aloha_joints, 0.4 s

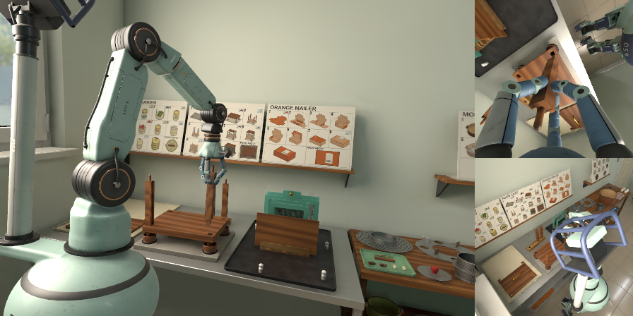R joints 25 5 116 3 55 -145, 357 -160 297, 0 1 -100, -47 88 1, 13, tips 0 -19 146, 2 1 144, -19 11 146. Torso joints 307. Base. Camera -630 -510 533, 96 24 -14, 25 -97 5
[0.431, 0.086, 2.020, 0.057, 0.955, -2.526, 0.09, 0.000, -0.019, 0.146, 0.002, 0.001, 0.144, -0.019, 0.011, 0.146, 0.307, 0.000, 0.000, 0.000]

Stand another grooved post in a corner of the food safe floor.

[0.451, 0.099, 2.063, 0.054, 0.905, -2.592, 0.00, 0.000, -0.002, 0.138, -0.009, -0.005, 0.136, 0.001, -0.005, 0.134, 0.307, 0.000, 0.000, 0.000]
